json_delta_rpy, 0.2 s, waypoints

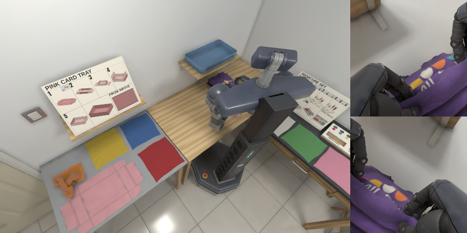R 507 -273 67, 41 42 -81, 69 44 58, 4, tips 17 39 123, 21 59 126, 4 59 125, -13 54 122, -28 55 109. L 466 -149 67, 58 -9 -81, -81 -7 -58, 4, tips 17 -39 123, 21 -58 125, 4 -58 125, -13 -54 122, -28 -55 109. Base. Camera -489 648 1225, 55 -18 -81, -28 -96 2

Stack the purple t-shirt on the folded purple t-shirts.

{"right": {"position": {"x": -0.7, "y": -0.6, "z": 0.9}, "rotation": {"roll": -0.4, "pitch": 0.9, "yaw": 0.0}, "grip": 0.14, "thumb": {"thumb_x": -2.0, "thumb_y": -7.5, "thumb_z": 0.9}, "index": {"index_x": 0.1, "index_y": 3.1, "index_z": 0.0}, "middle": {"middle_x": 0.0, "middle_y": 3.1, "middle_z": 0.0}, "ring": {"ring_x": 0.0, "ring_y": 8.3, "ring_z": 0.0}, "little": {"little_x": -0.5, "little_y": 8.7, "little_z": 0.0}}, "left": {"position": {"x": -1.1, "y": -0.7, "z": 1.2}, "rotation": {"roll": 0.1, "pitch": 0.6, "yaw": 0.0}, "grip": 0.13, "thumb": {"thumb_x": -1.6, "thumb_y": 7.6, "thumb_z": 1.0}, "index": {"index_x": 0.0, "index_y": -3.6, "index_z": 0.0}, "middle": {"middle_x": 0.0, "middle_y": -3.5, "middle_z": 0.0}, "ring": {"ring_x": 0.0, "ring_y": -7.7, "ring_z": -1.0}, "little": {"little_x": -0.5, "little_y": -7.3, "little_z": 0.0}}, "base": {"forward": 0.0, "left": -0.1, "turn_left": 0.0}}
